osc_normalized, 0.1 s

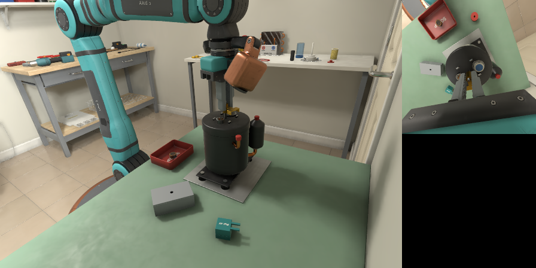R 493 -163 205, 0 0 -100, 63 77 0, 13. Camera 572 -703 407, -24 86 -46, 97 23 -7

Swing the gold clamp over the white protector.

[0.001, 0.002, -0.001, 0.000, 0.002, 0.069, 0.99]
